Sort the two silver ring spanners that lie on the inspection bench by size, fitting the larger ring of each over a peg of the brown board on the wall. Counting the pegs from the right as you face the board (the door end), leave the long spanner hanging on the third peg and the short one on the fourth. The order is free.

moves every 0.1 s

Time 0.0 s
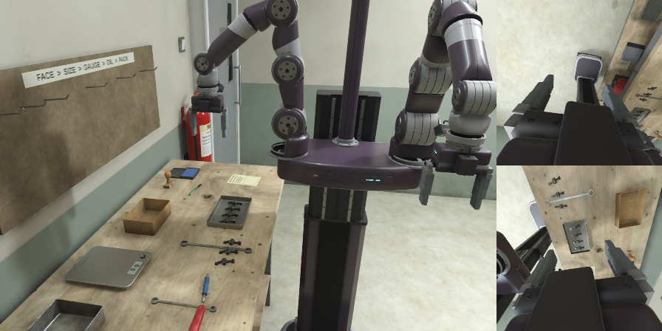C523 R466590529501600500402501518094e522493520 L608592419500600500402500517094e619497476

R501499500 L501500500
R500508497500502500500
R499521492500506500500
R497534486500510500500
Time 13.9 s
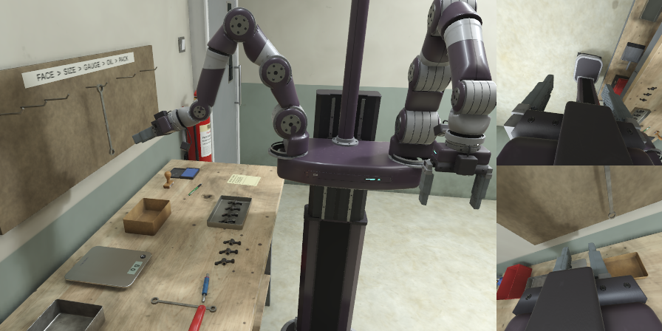C523 R411592516411546499513526596036e493503518 L608592420501600500402501517094e619497476

R530527452491493483500
R528529452493493483500
R527530452494492483500
R527531453495493483500
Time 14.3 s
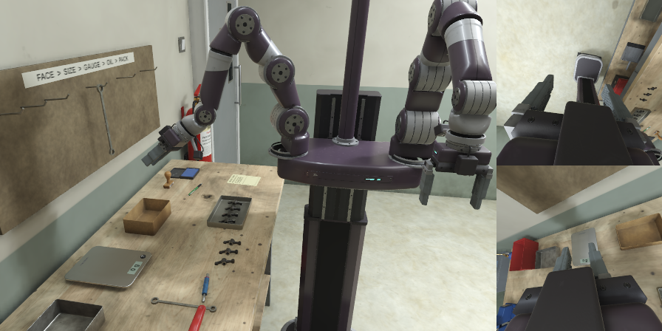C523 R423604497426565486511533594036e494503511 L608592419500600500402501517094e619497476

R526532453496493482500
R525532453497493482500
R525533454498494482500
R524535455499495483500
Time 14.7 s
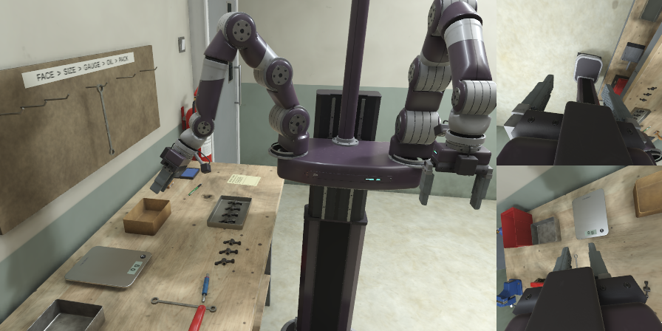C523 R433618477446581478512533594036e490507501 L608592419500600500402501517094e619497476

R523536456501495483500
R522537458502495483500
R521537459503496484500
R520539461504498485500
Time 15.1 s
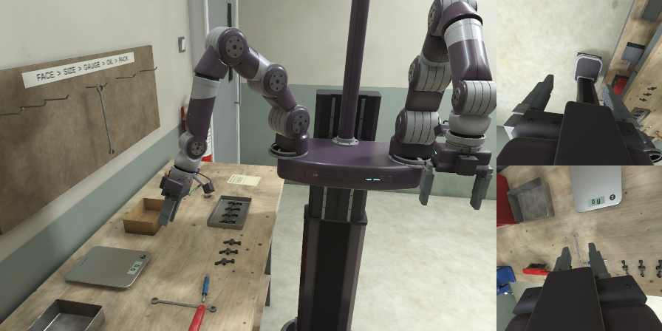C523 R442634460468592479514526595036e484517488 L608592419500600500402501517094e619497476

R520540462505499485500
R519543464507500486500
R518544466508501487500
R515546471508502488500
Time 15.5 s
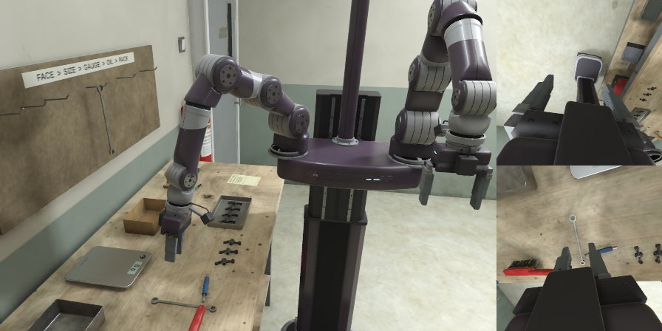C523 R449652446487599490519512597036e479533472 L608592419500600500402501517094e619497476

R513547477507503489500
R510545483506503491500
R507541488504501495500
R505535493501500498500
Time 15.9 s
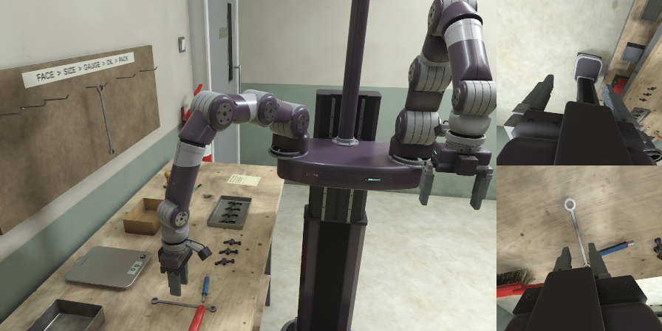C523 R453672438500600500523500597036e477553463 L608592419500600500402500517094e619497477

R503528497
R501515499
R501504500
hold
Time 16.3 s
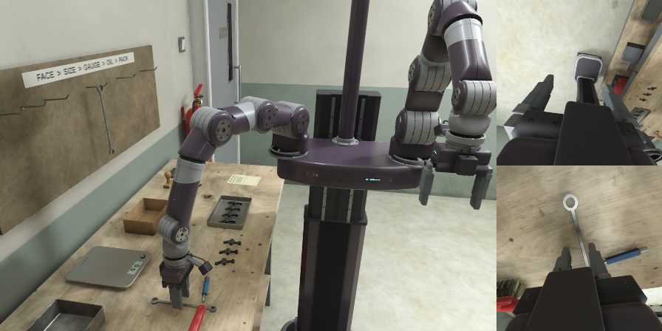C523 R453679437500600500523500597036e476561461 L608592419500600500402500517094e619497477

R501499501
hold
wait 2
R500498501
hold
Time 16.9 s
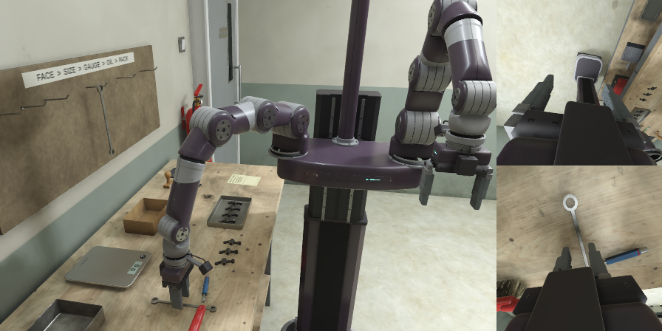C523 R453679437500600500523500597036e476561462 L608592419500600500402500517094e619497477

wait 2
R501500501
R502503502500499500500
R502504502
R501504502
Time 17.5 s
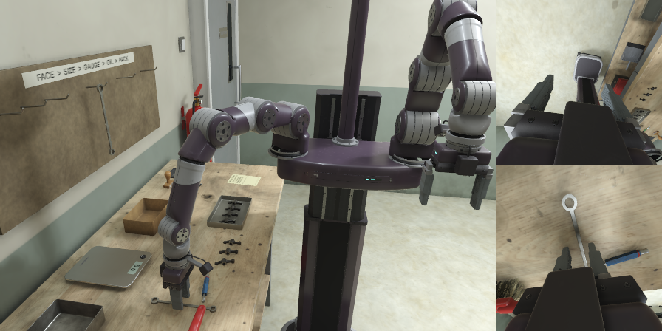C523 R453681437500600500522500597036e476562462 L608592419500600500402500517094e619497477

R501504502500499500500
R502505502
R502505501
R501504501
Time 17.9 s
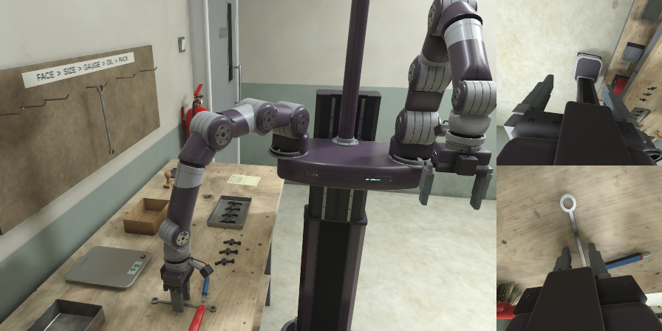C523 R453683438501600500521500598036e476564461 L608592419500600500402500517094e619497477

R501503501
R501503501
R501503501
R501499501
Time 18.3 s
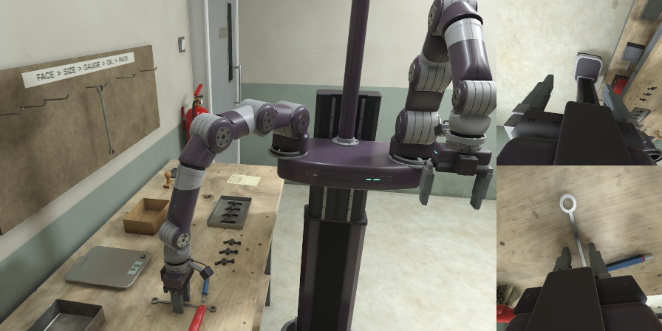C523 R453684438500600500521500598036e476565461 L608592420500600500402500517094e619497477

hold
hold
hold
hold
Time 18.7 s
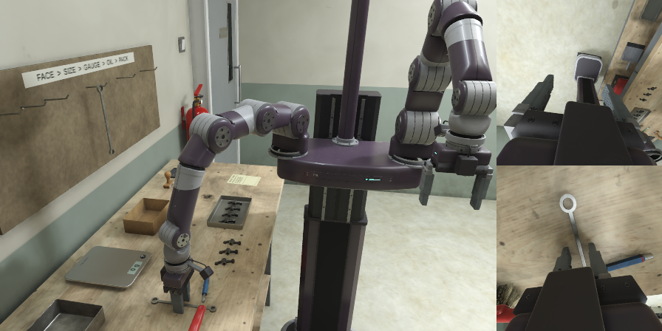C523 R453684438500600500521500598036e476565461 L608592419500600500402501517094e619497477

hold
hold
R501498501500500501465
hold
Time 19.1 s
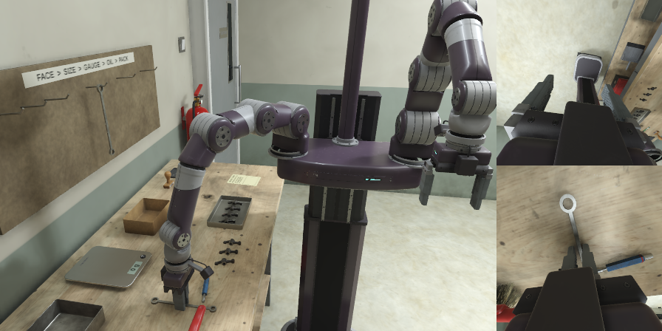C523 R453684438500600500521500598007e476565461 L608592419500600500402501517094e619497477

R501499500500500500500
R501499500
hold
hold
hold
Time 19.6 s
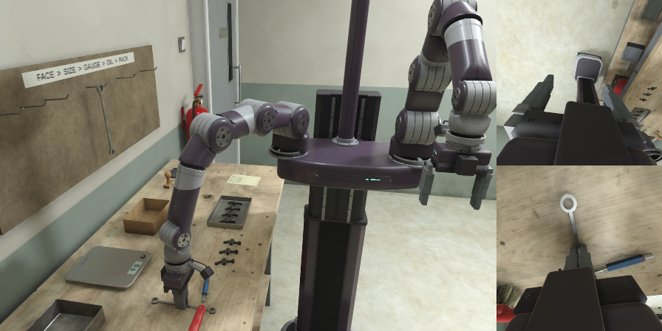C523 R453684437500600500521500598007e476565461 L608592419500600500402500517094e619497477

R501483502
R499466504499500500500
R496452508498499502500
R494447512497497504500
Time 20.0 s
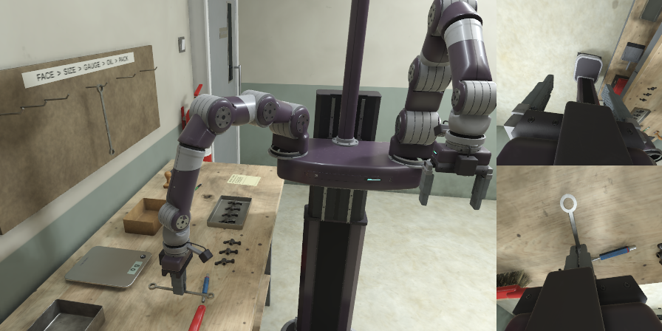C523 R452670440498600498520503598007e476553464 L608592419501600500402501517094e619497477

R492444515496495505500
R490445518496495506500
R487446520496496507500
R486447523496496507500
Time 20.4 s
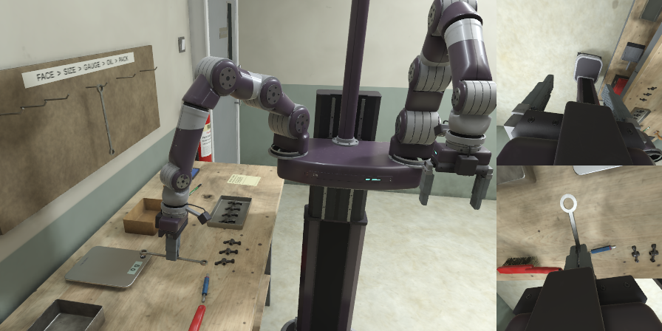C523 R448650446490599491514510598007e479532474 L608592419500600500402501517094e619497477

R485448525497497507500
R484449526497497508500
R482450527498498509500
R482450528498498509500
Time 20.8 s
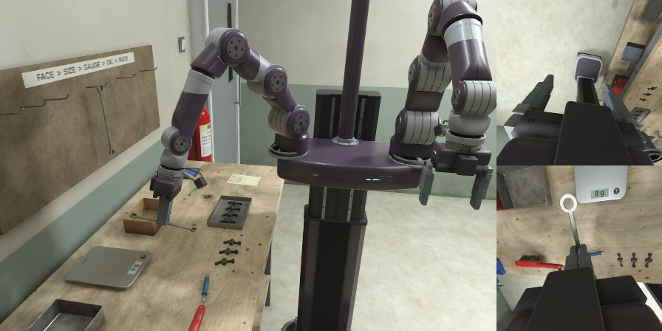C523 R440629456479597485508517598007e485516487 L608592419500600500402501517094e619497476

R481451529499498509500
R480451529499499510500
R479452530500499510500
R477452531500499510500
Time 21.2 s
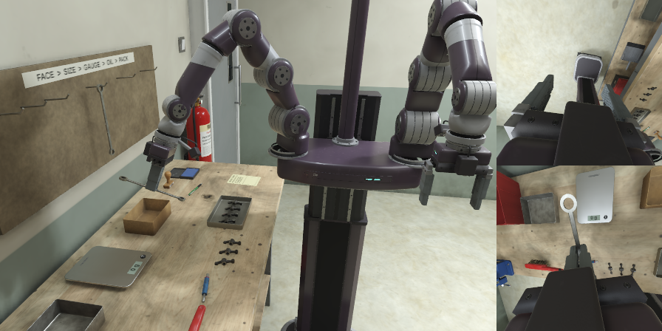C523 R431606469465592482502520598007e494505500 L608592419500600500402500517094e619497476

R476453532501499511500
R476454532502499511500
R474453532503499511500
R473454533504499512500
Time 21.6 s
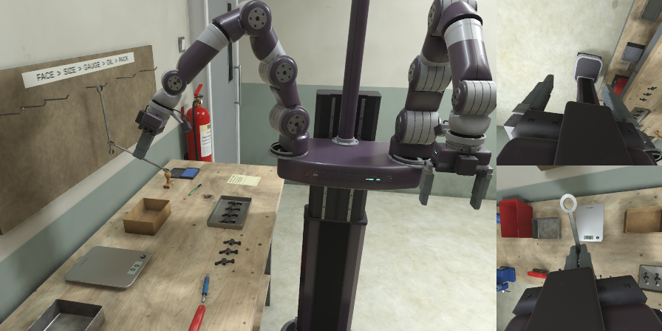C523 R421590480454587483498519598007e501499508 L608592419500600500402500517094e619497476

R471455532504499513500
R470456531505499513500
R467456530506498513500
R465459528507497513500
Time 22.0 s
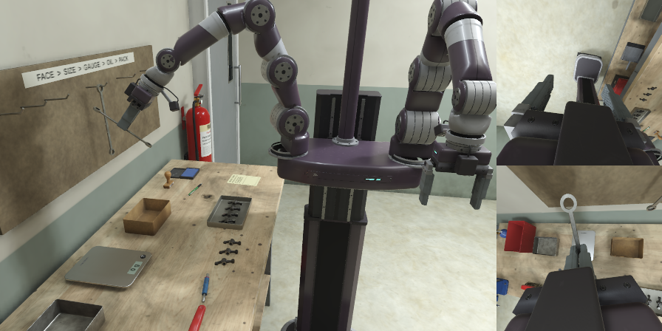C523 R406570494438577487492510599007e504497513 L608592419500600500402500517094e619497476

R465464524507497513500
R466469518507497512500
R470478511505498508500
R475485506503499505500
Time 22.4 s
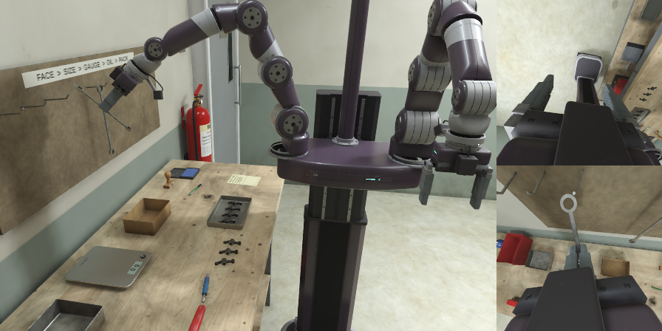C523 R393561500429570490487502599007e500498514 L608592420500600500402500517094e619497476

R485491502
hold
hold
hold
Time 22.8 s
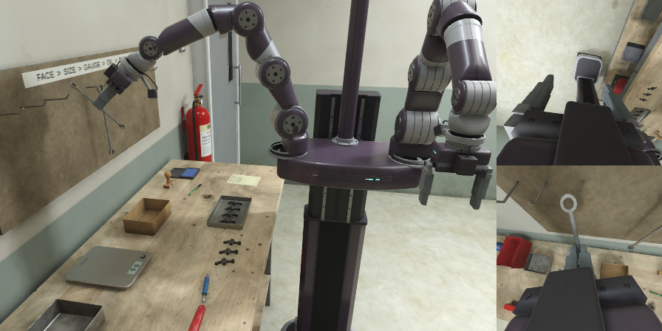C523 R389559500428568491487500599007e497500514 L608592419500600500402500517094e619497476

R502498501
R500499501
R497503501
R495506502
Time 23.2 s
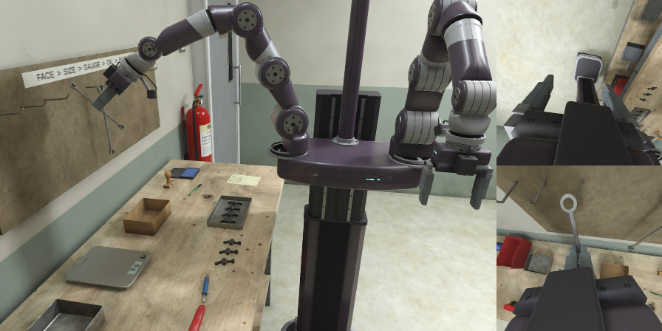C523 R389559500428569490487500599007e497500514 L608592419500600500402500517094e619497476

R493509502500500501500
R492511502
R491511503500501502500
R491510503500501503500
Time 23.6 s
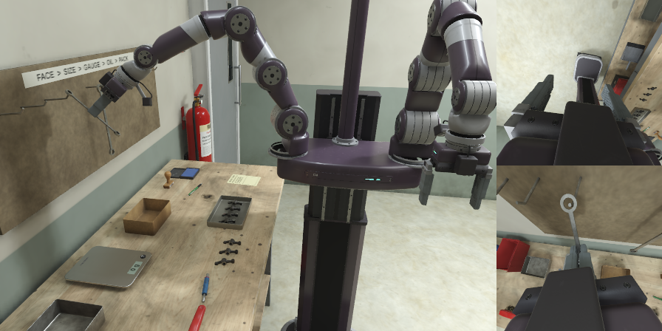C523 R384565501427567491488500599007e492502514 L608592419500600500402500517094e619497476

R491511502499501507500
R490510501499501511500
R489508501499500514500
R489507500498500515500
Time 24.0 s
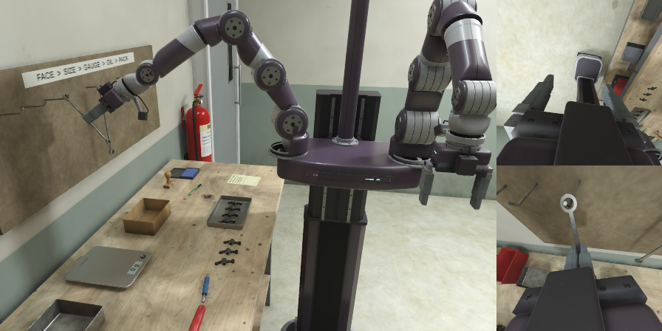C523 R379569501417555490488500599007e488505514 L608592419500600500402500517094e619497476

R489506500498500516500
R489505501498500516500
R488505501499500516500
R487503501499501516500
